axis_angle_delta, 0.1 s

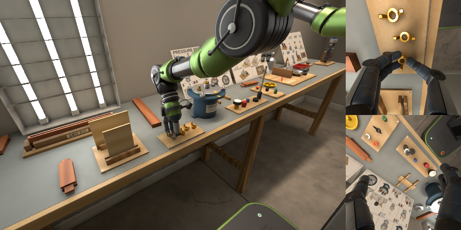R 463 -335 242, 0 0 -100, -74 67 0, 126, tips 0 -80 142, 12 79 144, -12 79 144. L 417 249 25, 7 -1 -100, -98 17 -7, 8, tips 0 14 145, 12 -12 146, -12 -11 146. Base. Camera -44 535 428, 73 -46 -50, -55 -83 -4

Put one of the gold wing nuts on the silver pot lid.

right position: 0.0 0.0 0.0; thumb: 0.0 -0.1 0.0; index: 0.0 0.0 0.0; middle: 0.0 0.0 0.0
left position: 0.0 0.0 0.2; rotation: -0.24 -0.96 -0.13 0.1; gripper: 0.0; thumb: 0.0 -1.2 -0.5; index: 0.0 1.0 -0.3; middle: 0.0 0.8 -0.3
base: 0.0 0.0 0.0
